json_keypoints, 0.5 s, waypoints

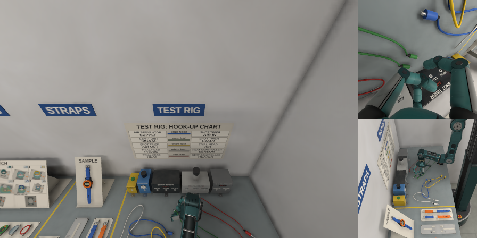R 402 5 845, 31 50 -81, 40 70 59, 34, tips 0 30 107, 20 11 136, -20 11 136. Base. Head 0 33. Camera 119 0 1668, 84 0 -55, 0 -100 0
{"arm": {"points": [365.6, -55.4, 941.9, 391.7, -13.8, 829.2, 412.9, 24.0, 860.9], "thumb": [0.0, 30.0, 106.5], "index": [19.8, 11.4, 136.3], "middle": [-19.7, 11.4, 136.2]}, "base": [0.0, 0.0, 0.000], "head": [-0.001, 0.579]}

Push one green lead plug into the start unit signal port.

{"arm": {"points": [389.2, -38.4, 926.8, 395.3, -21.0, 805.2, 409.3, 27.3, 824.8], "thumb": [0.0, 29.9, 106.6], "index": [19.7, 11.6, 136.4], "middle": [-19.4, 11.4, 136.3]}, "base": [0.3, 0.0, 0.000]}
